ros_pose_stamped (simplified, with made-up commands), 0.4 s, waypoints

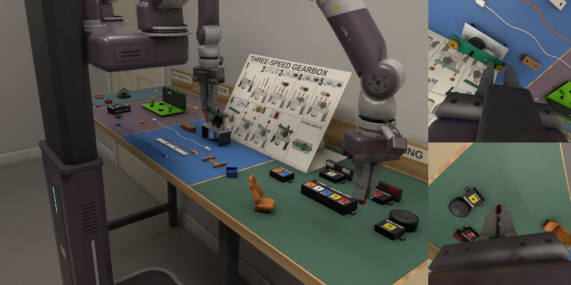R 233 -661 103, 0 1 -100, -92 38 0, 9. L 315 -11 119, 1 0 -100, -35 94 0, 24. Base. Camera -404 -1040 464, 55 76 -36, 81 -58 1
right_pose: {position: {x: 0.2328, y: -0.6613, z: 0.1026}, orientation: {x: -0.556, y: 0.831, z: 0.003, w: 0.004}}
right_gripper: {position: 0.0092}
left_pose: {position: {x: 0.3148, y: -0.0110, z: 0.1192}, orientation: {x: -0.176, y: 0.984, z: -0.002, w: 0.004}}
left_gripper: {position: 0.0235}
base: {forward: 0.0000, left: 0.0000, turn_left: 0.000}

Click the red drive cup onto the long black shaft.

right_pose: {position: {x: 0.2432, y: -0.5938, z: 0.1550}, orientation: {x: -0.556, y: 0.831, z: 0.007, w: 0.002}}
right_gripper: {position: 0.0003}
left_pose: {position: {x: 0.3194, y: 0.0203, z: 0.1520}, orientation: {x: -0.291, y: 0.957, z: -0.003, w: 0.001}}
base: {forward: 0.0000, left: -0.0001, turn_left: 0.000}
